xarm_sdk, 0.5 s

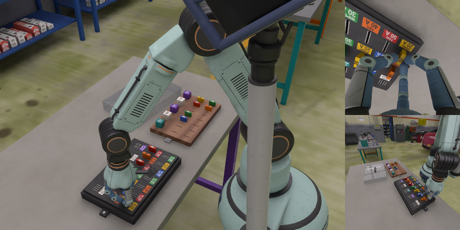R 295 268 67, -1 -1 -100, 0 100 -1, 11, tips 0 -18 145, 9 8 145, -8 8 144. Base. Camera -170 766 904, 40 -68 -62, -86 -51 0
arm.set_servo_cartesian([294.8, 267.9, 66.9, -179.4, -0.4, -179.9])
arm.set_gripper_position(66)
arm.move_thumb(0.0, -17.6, 144.8)
arm.move_index(8.6, 7.8, 145.0)
arm.move_middle(-8.3, 7.9, 144.0)
base.move(0.0, 0.0, 0.0)

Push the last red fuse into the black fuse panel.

arm.set_servo_cartesian([302.4, 180.3, 97.7, -179.6, -0.4, -179.9])
arm.set_gripper_position(131)
arm.move_thumb(0.0, -18.8, 145.8)
arm.move_index(16.3, 10.1, 145.9)
arm.move_middle(-15.9, 10.1, 146.2)
base.move(-0.2, 0.0, 0.0)
